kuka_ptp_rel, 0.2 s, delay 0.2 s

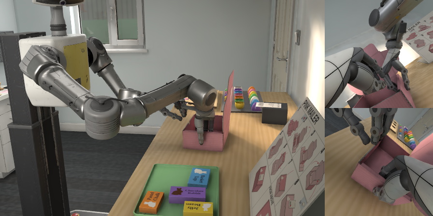R joints 56 44 -48 93 90 -71 -36, 661 -126 879, 0 -3 -100, 6 100 -3, 4, tips 18 43 132, 25 64 135, 7 64 133, -11 64 130. L joints 34 6 -65 108 -47 -84 68, 577 -91 966, 74 -5 -67, -67 5 -74, 5, tips 17 -40 134, 25 -61 135, 7 -61 136, -11 -62 131. Torso joints 693. Base. Camera 755 -1296 1347, -20 94 -28, 98 20 -3

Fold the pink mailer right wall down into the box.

R: PTP_REL {A1 0.47, A2 -0.54, A3 0.05, A4 -1.55, A5 0.66, A6 -0.65, A7 -1.91}
R: GRIP(0.0)
R: SET_index({index_x 0.3, index_y 1.0, index_z 0.5})
R: SET_middle({middle_x 0.2, middle_y 1.0, middle_z 0.4})
L: PTP_REL {A1 0.39, A2 -0.76, A3 0.10, A4 -1.95, A5 -0.43, A6 0.19, A7 1.04}
